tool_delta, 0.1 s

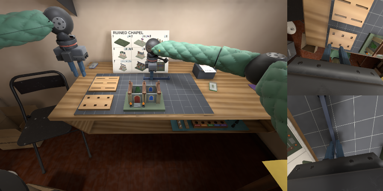R 55 437 702, 0 100 0, 1 0 -100, 8. L -296 282 486, 0 100 0, 100 0 1, 26. Camera 463, 0 65 76, 100 0 0

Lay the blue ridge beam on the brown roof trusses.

R493518474500500500492 L500500500
